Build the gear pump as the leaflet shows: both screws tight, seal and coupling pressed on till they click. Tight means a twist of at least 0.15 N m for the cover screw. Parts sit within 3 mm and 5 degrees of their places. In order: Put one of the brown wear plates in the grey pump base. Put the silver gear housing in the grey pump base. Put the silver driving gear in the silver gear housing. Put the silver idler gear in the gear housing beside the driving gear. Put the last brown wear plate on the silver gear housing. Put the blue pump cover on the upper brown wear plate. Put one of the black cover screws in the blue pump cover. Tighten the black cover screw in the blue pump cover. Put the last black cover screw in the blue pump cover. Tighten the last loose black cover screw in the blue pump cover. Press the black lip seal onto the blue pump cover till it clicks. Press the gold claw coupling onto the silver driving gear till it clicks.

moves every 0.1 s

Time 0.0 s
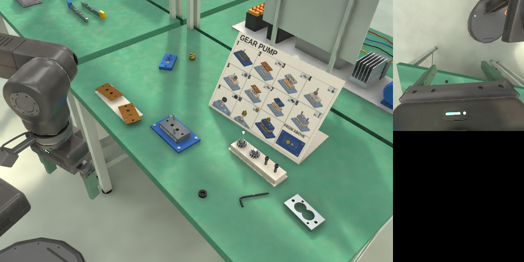C544 R440646362500600500415500552110e357566395

R499499501
B503499498
B511496493
R500500501 B522493487
B533489480
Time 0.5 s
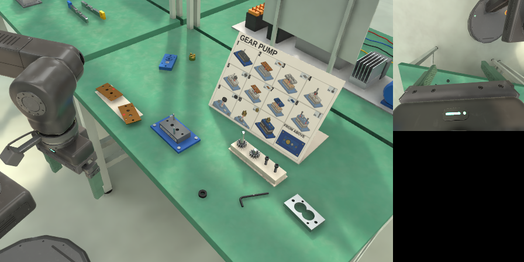C544 R444646362500600500416500555110e360566398

B542485474
B549481468
B556479465
B560478462
B563477460
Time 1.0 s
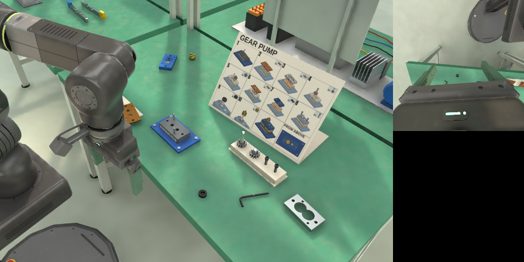C544 R465646366500600500424500565110e384566411

B563476460
B562477461
B558479463
B553481466
B546483471
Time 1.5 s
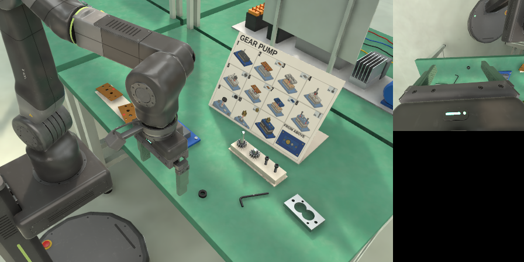C544 R488646367500600500433500575110e415566422

B538486476
B528490482
B517494489
hold
hold
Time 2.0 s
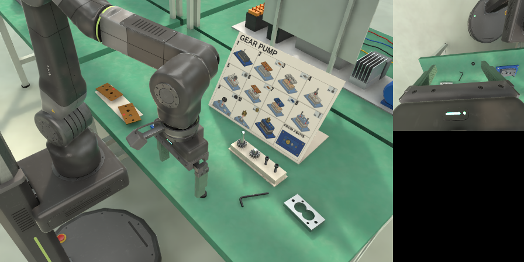C544 R495646366500600500437500578110e427566426

hold
hold
hold
hold
hold
R496503509500498500466
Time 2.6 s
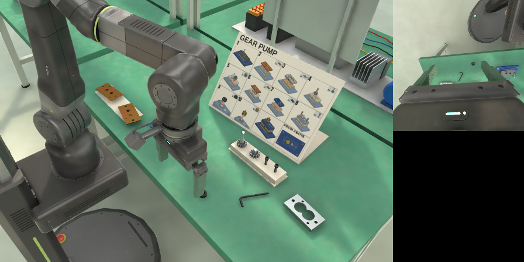C544 R495646366500600500437500577110e427566425

R492507518500496500500
R486514534500493500500
R481520546500489500500
R478524555500487500500
R477525558500485500500
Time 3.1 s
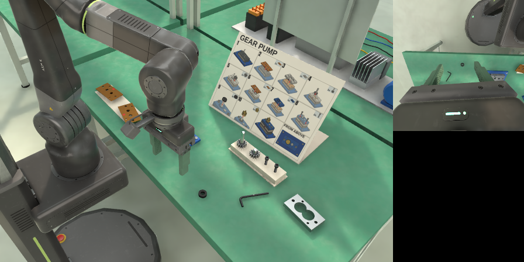C544 R487655385499600500426500567076e416564434

R476526559500484500500
R476526559500483500500
R476526559501483500500
R476526559501483500500
R476526559501482500500
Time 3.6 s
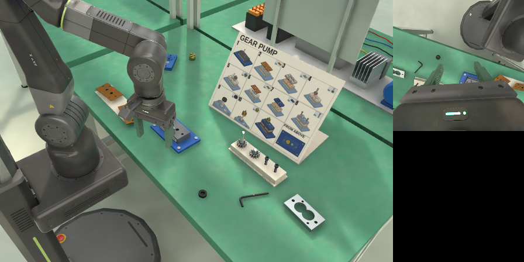C544 R475669416500600499409500541076e398564438

R476526559501481500500
R476526559501481500500
R477526559501482500500
R477526559501482500500
R477526560501482500500
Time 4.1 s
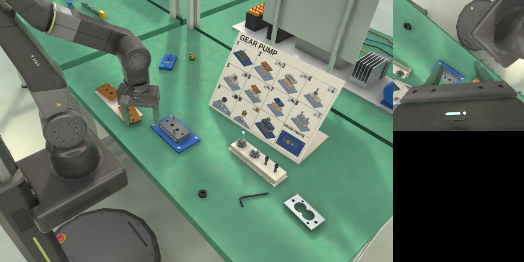C544 R462683447500600498400500508076e394564430

R477526560502482500500
R477526560502482500500
R476527560501483501500
R476528560501484501500
R477529559502484501500
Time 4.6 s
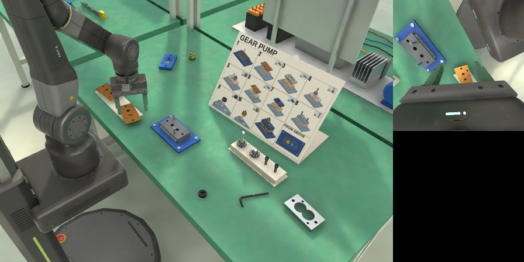C544 R449697478500600498403500476076e410563442

R479530556502485500500
R483530546501488500500
R487528533501491501500
R493521519501495501500
R498513508501497500500
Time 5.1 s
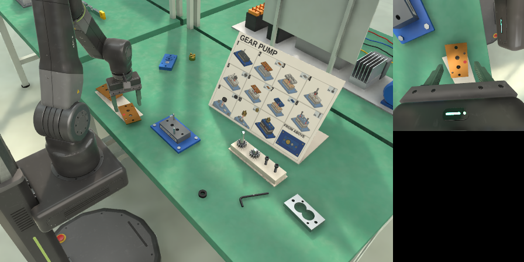C544 R440712498500600499409500458076e416569470

R500506503
hold
R500500500
hold
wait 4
R501507499
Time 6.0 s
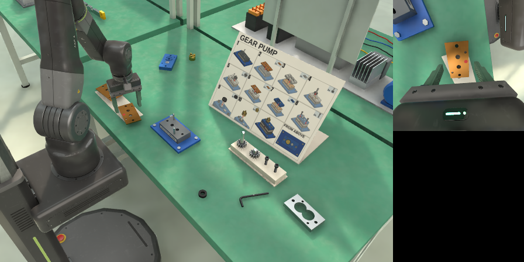C544 R440714499501600500410500456076e417570472

R501514498
R501515499500500501500
R500512499
R500507499
hold
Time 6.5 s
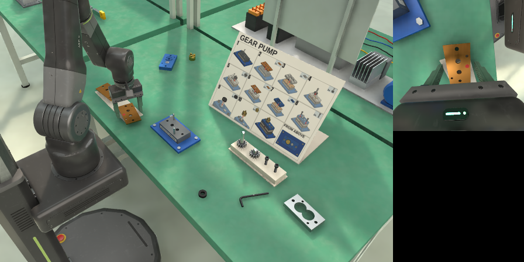C544 R441720499500600500410500457076e419573481

hold
R500500499500500500470
hold
hold
hold
hold
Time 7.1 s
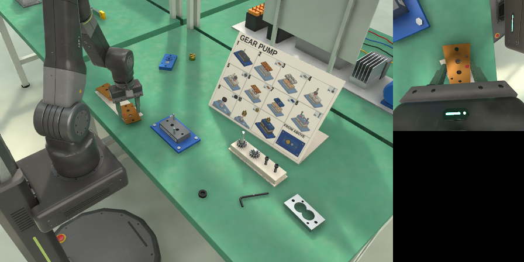C544 R441720499500600500410500457058e419573481

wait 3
R501491499
R504480498500498500500
R514469492500496500500
R526463485500495500500
R537466479500495500500
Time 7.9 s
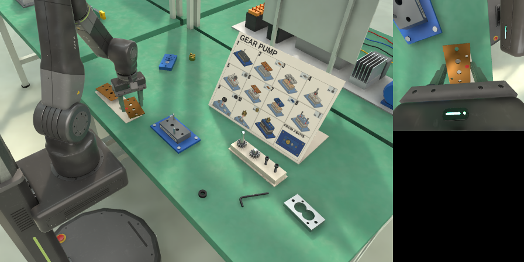C544 R446709496499600500412499452058e418567465

R544474475500494499500
R548481474500493499500
R549485473500493499500
R550490473499493499500
R549496473499493499500
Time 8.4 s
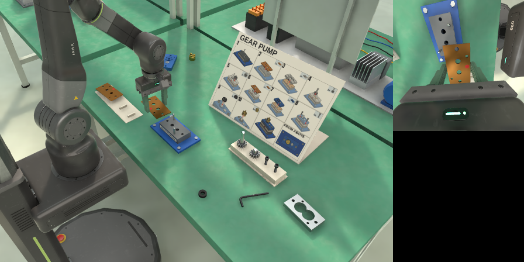C544 R471699482499600500419500442058e424566454

R541507477499494499500
R531516483500496499500
R517517491
R506512497500499500500
R500506499
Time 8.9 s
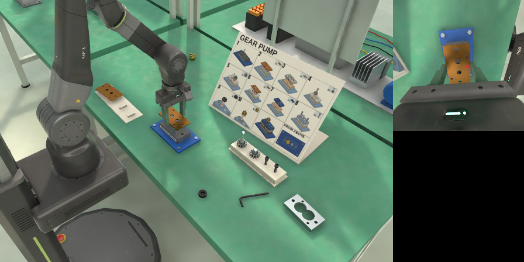C544 R485705475500600500423500437058e436569458

hold
R499500500
hold
hold
hold
hold
hold
R499499499
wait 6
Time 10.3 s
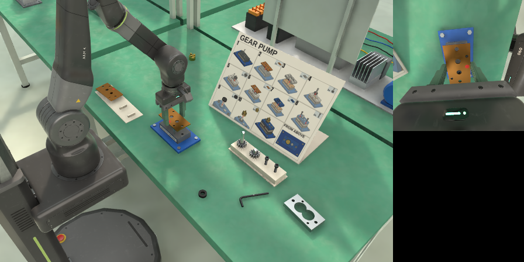C544 R485706475500600500423500437058e437569459

R499503501
R499507501
R499513500
R500517500
R499517500
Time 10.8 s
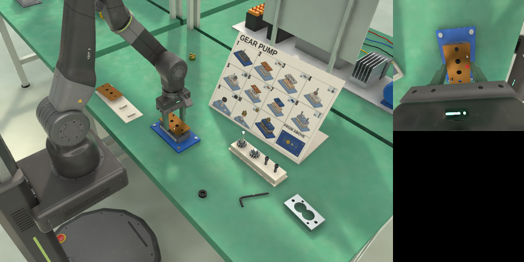C544 R485712475500600500423500436058e441572462

R499514500
R499507499
R499502499
hold
hold
R499501500500499499514
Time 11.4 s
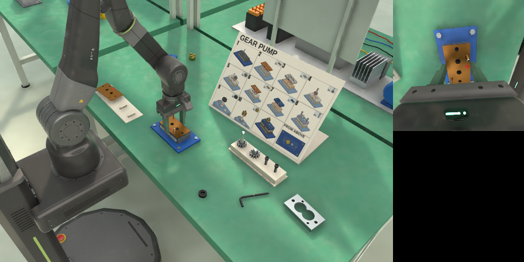C544 R485715475500600500423500436058e444573465

R499501500500499499512
R499501499500500500500
hold
hold
hold
hold
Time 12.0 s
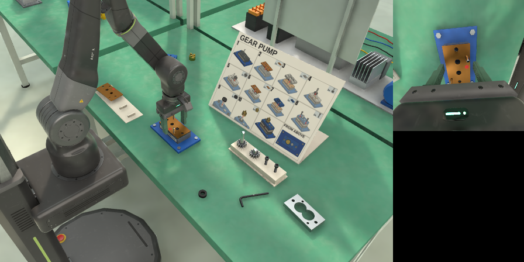C544 R484715475500600500423500436070e444574465

hold
R500492500
R500483500
R500476499
R502473497500500500506
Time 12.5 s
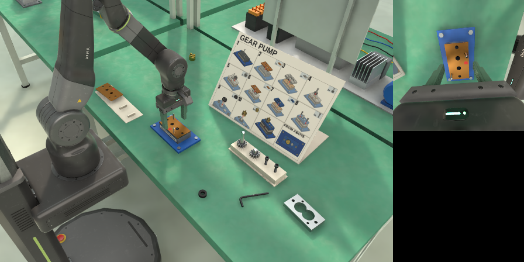C544 R485708475500600500423500436070e439571461

R514474488
R528478476500501500500
R540487465
R547495460500501500500
R550501458
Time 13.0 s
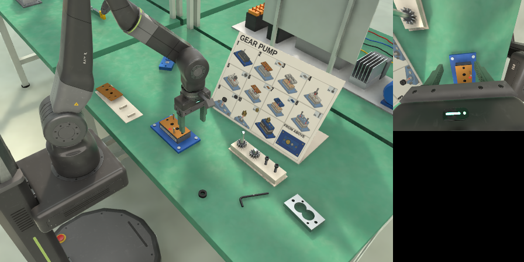C544 R503700459499600500422500437076e442570453

R550503457499502500500
R549504457
R549504457499501499500
R550504457500501499500
R550504457500502499500
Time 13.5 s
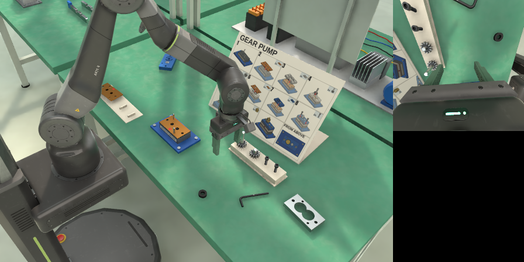C544 R530702437499600501421500439076e462578445

R549505457
R549504457499501499500
R549504457499502499500
R549504458
R548504458
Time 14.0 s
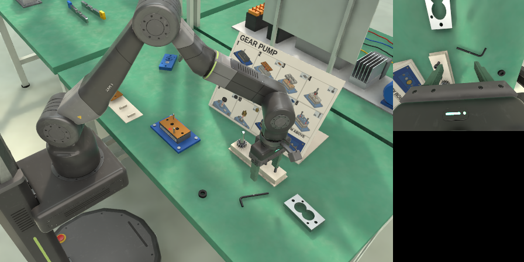C544 R557704414500600500419500441076e481592435

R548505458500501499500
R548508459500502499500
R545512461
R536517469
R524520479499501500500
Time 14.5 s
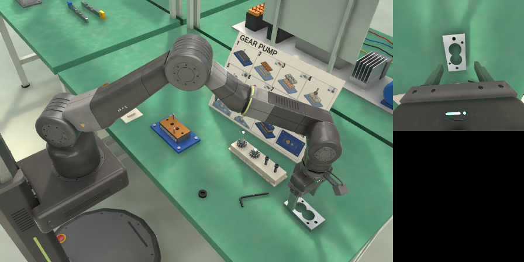C544 R580711395500600500418500443076e498614424

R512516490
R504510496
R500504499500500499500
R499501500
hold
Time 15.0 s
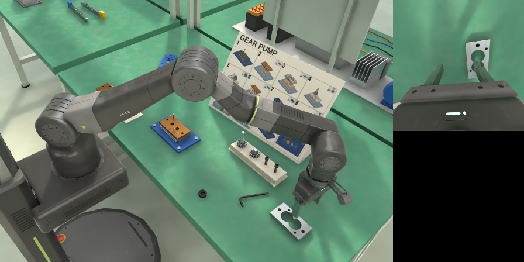C544 R582716393500600500418500443076e502620422

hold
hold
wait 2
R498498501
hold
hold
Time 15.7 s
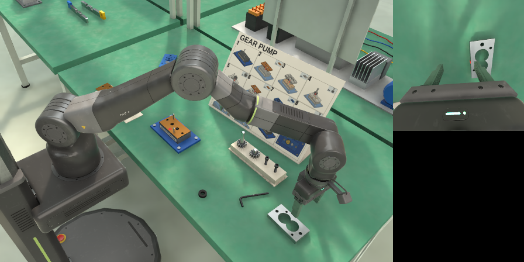C544 R582715393500600500418500443076e502620422

hold
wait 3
R491497495
R481495488500499500500
R471494481500497500500
R468496479500497500500
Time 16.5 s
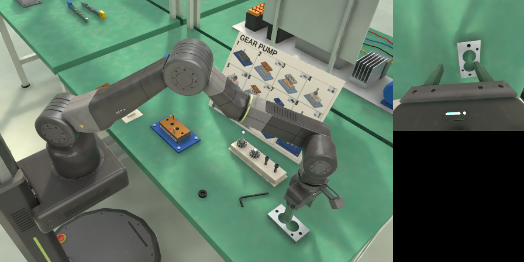C544 R574714387500600500419500441076e498614420

R476501484500498500500
R488505493
R496505498
R497502500
hold
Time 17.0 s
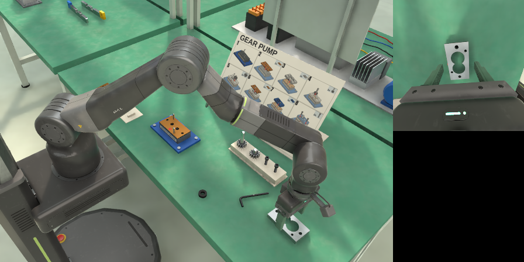C544 R569716384500600500420500440076e495611417

hold
R499499500
hold
R499500500
R499506500
R499513500
R499516500
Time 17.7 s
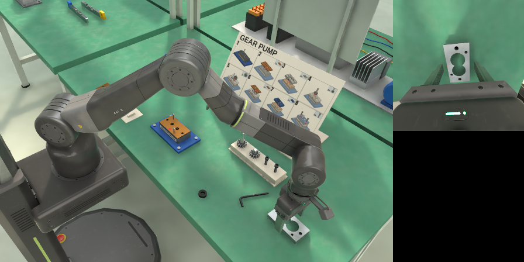C544 R569720384500600500420500440076e496613417

R499513501
R498507501
hold
R499499500
R499499500500500500470
R499499500
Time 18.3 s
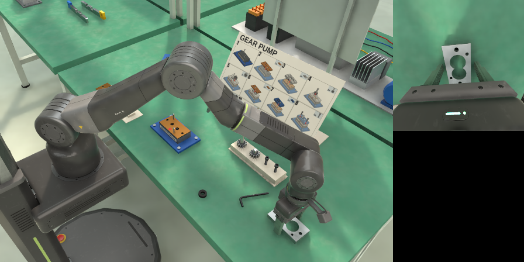C544 R569723384500600500420500440076e497614417

hold
hold
hold
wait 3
R497491502500503499500
R494484506500508499500
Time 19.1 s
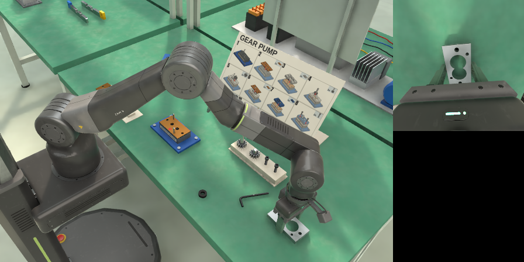C544 R569722384500600500419500442059e497614417

R483477518500517500500
R470476531500527500500
R461478541500536500500
R457483545500541500500
R456488547501543501500
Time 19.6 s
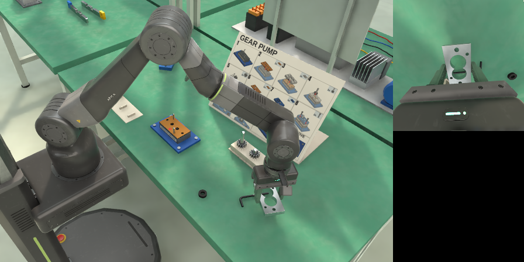C544 R554712401501600499400501491059e484596427

R456490547501544501500
R457490545501545500500
R458490544500546500500
R459491544500546501500
R459491544501545501500
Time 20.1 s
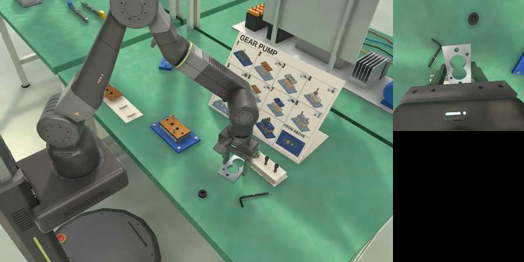C544 R531707425500600499426501568059e468582439

R459491543501545500500
R459490543500545500500
R459490544500545500500
R458490545501546500500
R457491546501546500500
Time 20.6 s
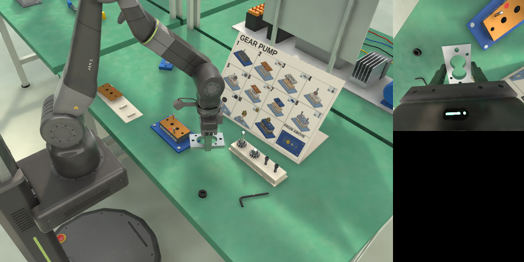C544 R510702448501600499501501600059e450572449

R456491547501545500500
R456494548501542500500
R458497546501539501500
R465504538501532501500
R475510527501524500500
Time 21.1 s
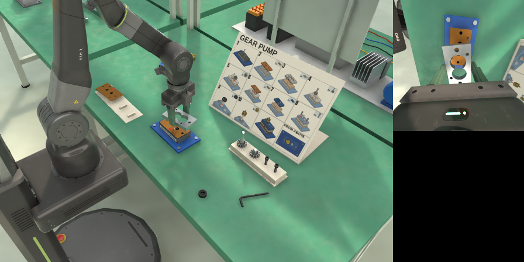C544 R488701471500600499567500574059e434568455

R487511515501514500500
R496508506501506501500
R499505501500502501500
R500502500500501500500
hold
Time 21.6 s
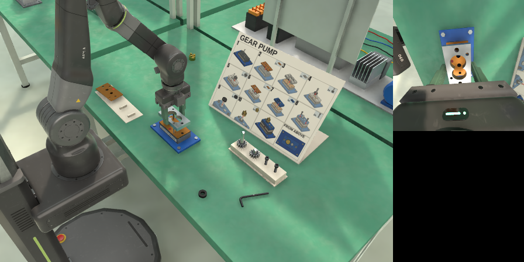C544 R484705475500600500577500564059e436569459

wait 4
R500500499
hold
hold
hold
R499503500
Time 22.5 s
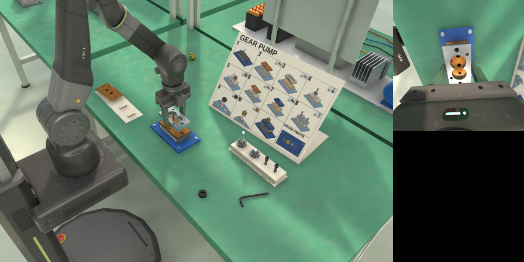C544 R485705475500600500577500564059e436569459

R499507501
R499511501
R499514500
R500515500
R500512500
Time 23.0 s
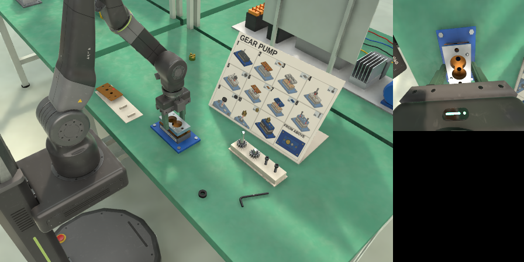C544 R484712475500600500577500564059e441572463

hold
R499501500
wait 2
R499500500500500500514
R499500500500500500511
hold
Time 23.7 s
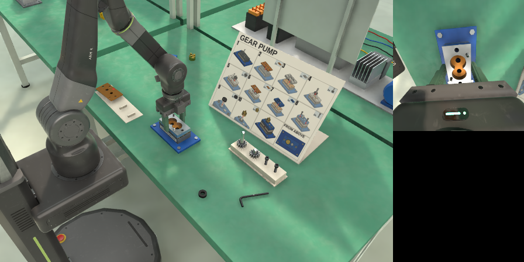C544 R484713475500600500577500564060e443573464

hold
hold
hold
hold
hold
R500491500
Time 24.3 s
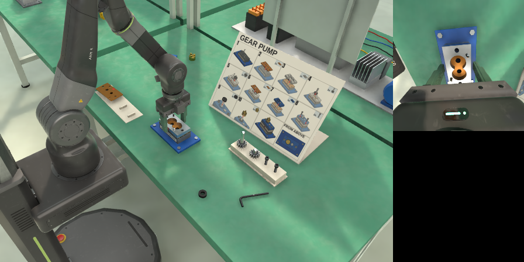C544 R484713475500600500577500564070e443573464

R501482499500501500462
R505474497
R514470496500502500500
R532472490500504499500
R547478485500506499500
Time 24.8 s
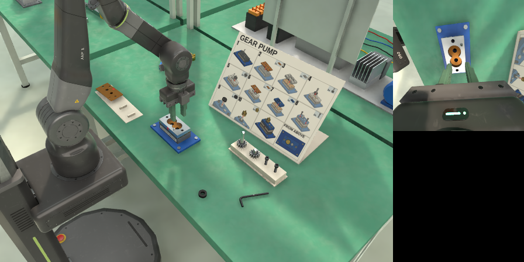C544 R490701473500600500579500561032e437569457

R553484482500507500500
R553487482500507500500
R553490482500507499500
R554492482499507499500
R554494482499507499500
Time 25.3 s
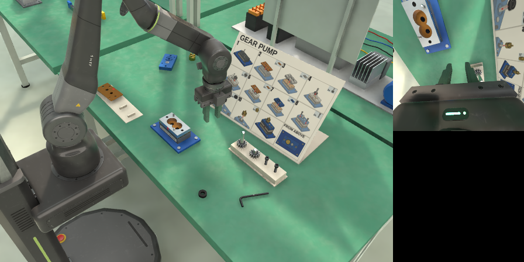C544 R519694464500600500586500550032e451574454

R553497482500507500500
R547502483500506500500
R538508486500504499500
R522509492500503499500
R508508497
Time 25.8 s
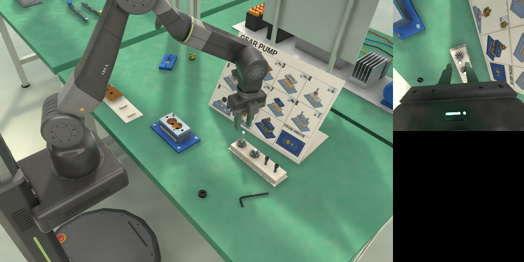C544 R542697456499600500591500542032e467583453

R501504500
hold
R499500500
hold
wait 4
R498499501
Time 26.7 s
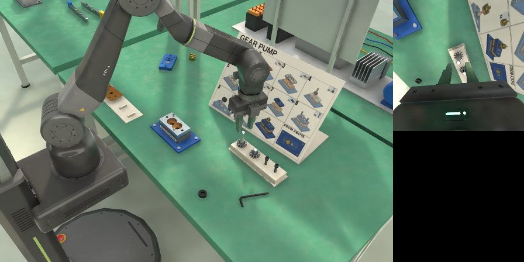C544 R542698456500600500591500542032e468583453

hold
hold
hold
R498506500
R498514501
R499520501
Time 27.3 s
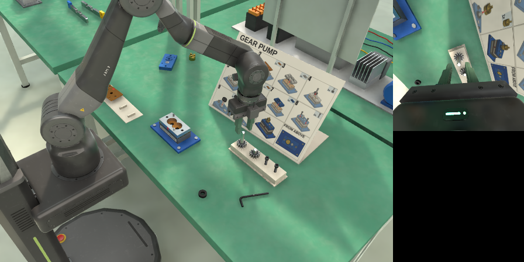C544 R542701457500600500591500542032e470584454

R499521501
R499518500
R498513500
R498506500
hold
